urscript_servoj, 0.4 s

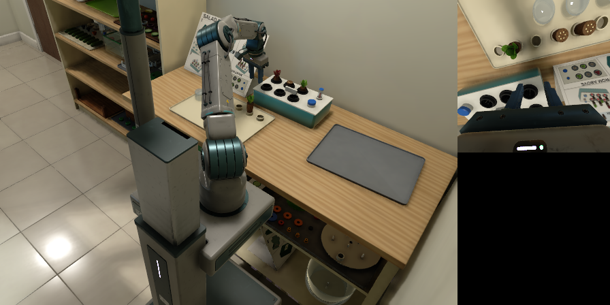R joints -51 53 -41 67 30 63 22, 643 317 143, 14 -3 -99, 15 99 -1, 43. Torso joints 515. Base. Camera -504 -473 906, 59 47 -66, 65 -76 4
servoj([-0.8902, 0.9300, -0.7077, 1.1741, 0.5203, 1.1012, 0.3771])
rq_move(156)
set_torso([0.515])
set_base([0.000, 0.000, 0.0000])

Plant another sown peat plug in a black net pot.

servoj([-0.9737, 0.9785, -0.6497, 1.1592, 0.5661, 1.1642, 0.3708])
set_base([0.000, 0.000, -0.0003])
